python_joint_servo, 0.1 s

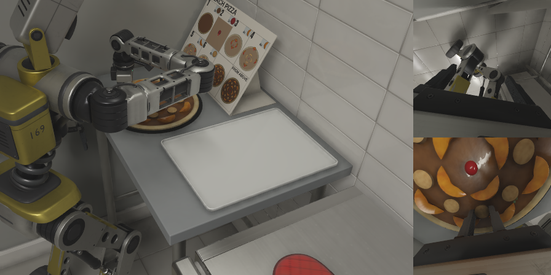R joints 87 18 -86 109 88 -93 -36, 352 -5 889, 0 0 -100, -80 -61 0, 31. L joints -23 17 -11 132 26 -103 60, 212 164 682, -6 -23 -97, 59 -79 16, 110. Torso joints 343. Base. Camera -603 -869 1722, 68 39 -62, 52 -85 4
right.servo_j([1.510, 0.308, -1.508, 1.906, 1.532, -1.631, -0.626])
right.gripper.move(0.031)
left.servo_j([-0.401, 0.302, -0.194, 2.306, 0.449, -1.803, 1.041])
left.gripper.move(0.110)
torso.move(0.343)
base.move(0.000, 0.000, 0.000)

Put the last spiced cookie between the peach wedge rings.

right.servo_j([1.507, 0.308, -1.511, 1.906, 1.527, -1.629, -0.635])
right.gripper.move(0.026)
